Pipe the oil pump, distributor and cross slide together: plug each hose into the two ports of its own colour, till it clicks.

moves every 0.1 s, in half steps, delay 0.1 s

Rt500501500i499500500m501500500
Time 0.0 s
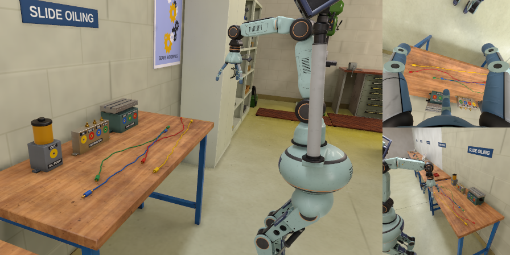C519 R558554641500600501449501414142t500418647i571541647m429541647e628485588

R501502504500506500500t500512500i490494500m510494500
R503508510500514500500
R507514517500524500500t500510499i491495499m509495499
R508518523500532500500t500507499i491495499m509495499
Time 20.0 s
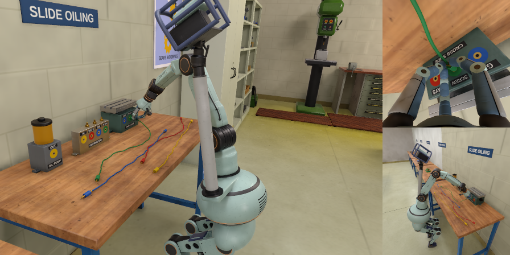C519 R419623657447583519415449485012t500490649i520504646m488501648e501530586

R511474493496500493500t500491498i504508501m494508499
R515456486493498483500t500499498i498504501
R514458465497488482500i493500501
R508470444500476485500i492498500
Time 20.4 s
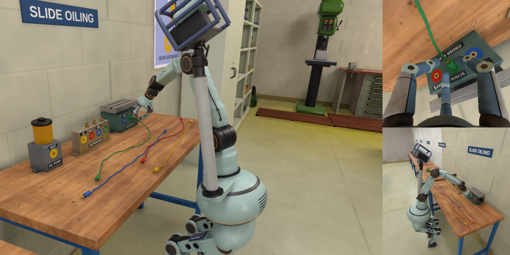C519 R422618655452586517412454486033t500477647i526513647m481510647e503529583

R500484428499468490500t500501500
R495492419500464492500
R493496417502464491500
R494496415502464491500
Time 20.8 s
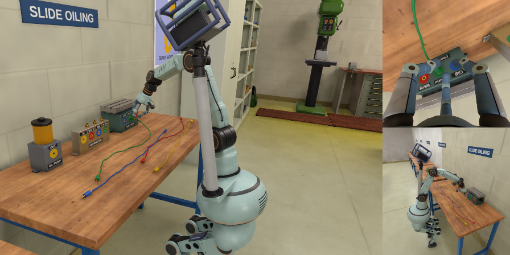C519 R422613640457590507414461467028t500478647i519511647m481510647e506526578

R493496417500464492500
R492496415500462492500
R493498417500464494500
R494498413500464494500
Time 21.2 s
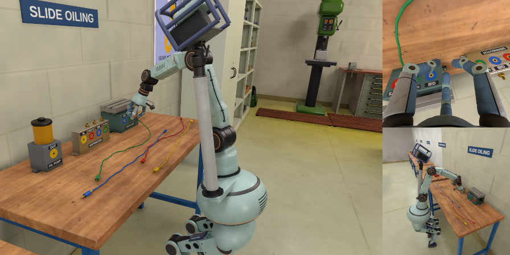C519 R421613621462593498424467444027t500479647i518511646m481510647e508524573

R493498411500464492500
R491498409502464491500
R492502407502464491500
R493504403500464494500
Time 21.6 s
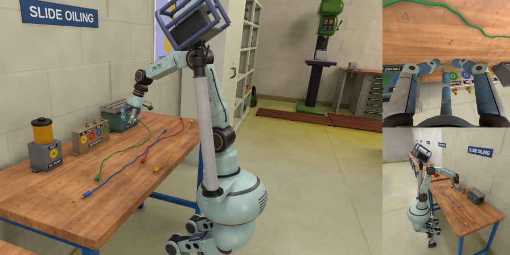C519 R419612602469595490440472425027t500479647i518511646m481510647e510522569

R493504401500464494500
R492504397500462492500
R492506405500464494500
R492508413503464495500
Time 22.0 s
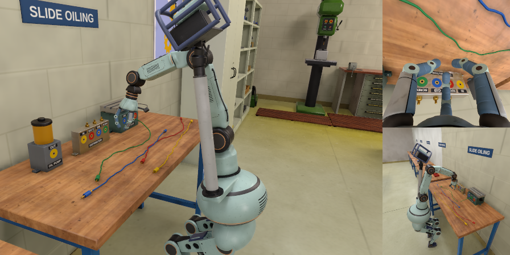C519 R418613580478596484461476411027t500479647i518511646m481510647e509522566

R494506421505464497500
R493506425506464498500
R493506425506464498500
R493508427506466498500
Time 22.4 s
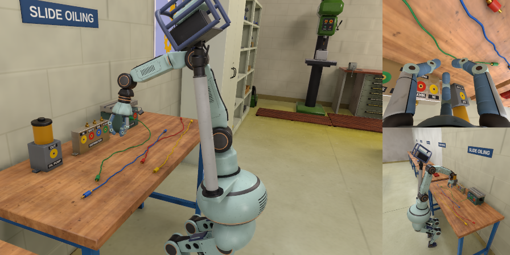C519 R416615562486598483486481403027t500479647i518511646m481510647e506523564

R495508425508464498500
R494508423508464498500
R494510423506464498500
R493510419506464500500
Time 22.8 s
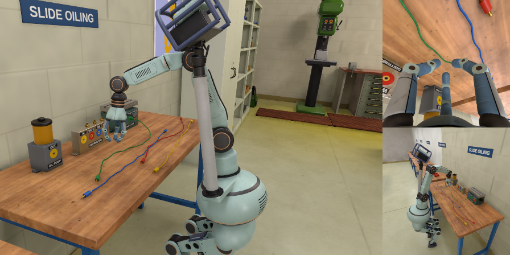C519 R415617545492599486512487402027t500479647i518511646m481510647e502524560

R493510419506464498500
R494510421506464498500
R493512417506464498500
R495512417506466498500
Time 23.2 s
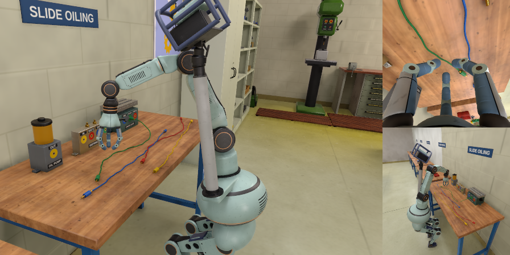C519 R414619528496599490539492408027t500479647i518511646m481510647e495527555

R494512415506464498500
R493512419506466500500
R493512427506470500500
R495508443504476499500
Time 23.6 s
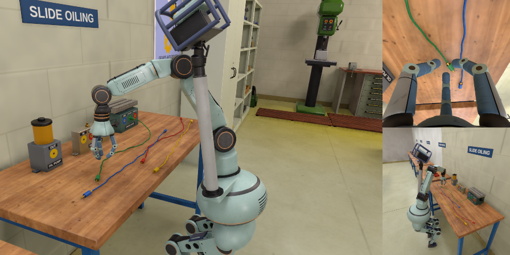C519 R412621510499600495561496421027t500479647i518511646m481510647e488531547

R499504471502488499500
hold
hold
hold
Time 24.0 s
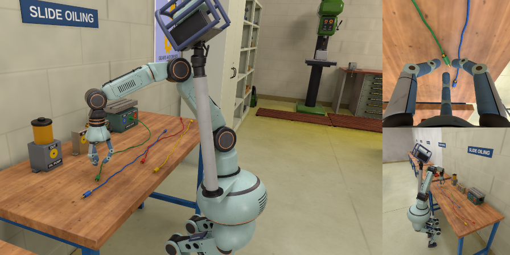C519 R412623502500600497570498428027t500479647i518511646m481510647e485533542

R492520502500502500500
R485544506500504500500
R481560507500506500500
R483564507
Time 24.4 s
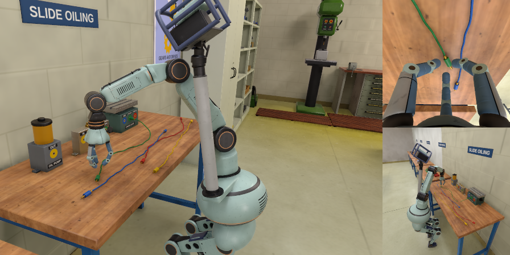C519 R410627503500600497569498427027t500479647i518511646m481510647e483535542

R491554504500502500500
R496540501
R500520500
hold
